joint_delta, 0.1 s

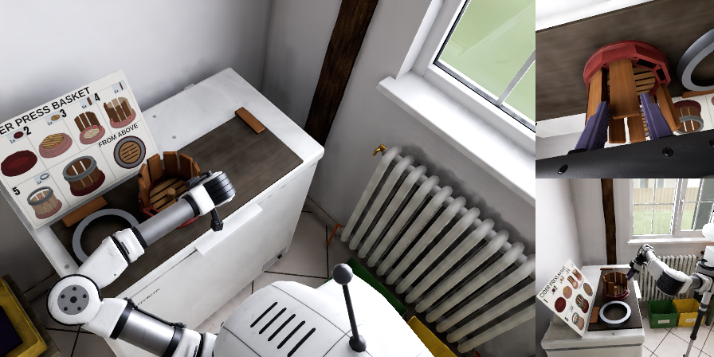R joints -46 108 76 128 99 90 87, 690 -122 143, 53 5 -85, -14 99 -3, 41. Torso joints 569. Base. Camera 109 158 1167, 42 -40 -82, -57 -82 11

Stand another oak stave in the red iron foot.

R510513480503487516435509 B500500500
